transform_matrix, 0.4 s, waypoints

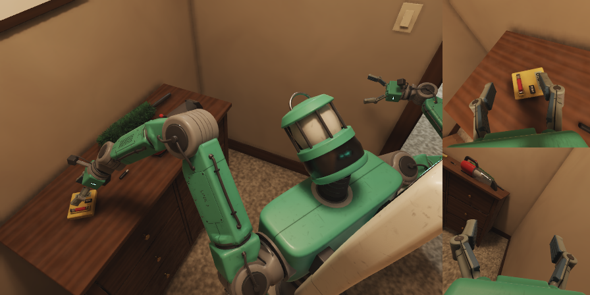R 371 -625 156, 83 55 -10, 56 -78 29, 116. L 565 582 130, 30 70 -65, 92 -38 1, 78. Base. Camera -162 432 887, 60 -34 -73, -54 -84 -4
right matrix: -0.080 0.558 0.826 0.371 0.299 -0.777 0.554 -0.625 0.951 0.291 -0.105 0.156; gripper: 0.116
left matrix: 0.246 0.923 0.296 0.565 0.599 -0.385 0.702 0.582 0.762 0.005 -0.648 0.130; gripper: 0.078
base: 0.000 0.000 0.000

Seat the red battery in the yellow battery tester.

right matrix: -0.080 0.558 0.826 0.372 0.300 -0.776 0.554 -0.625 0.950 0.292 -0.106 0.156
left matrix: 0.246 0.923 0.296 0.556 0.598 -0.385 0.703 0.561 0.762 0.004 -0.647 0.165; gripper: 0.116
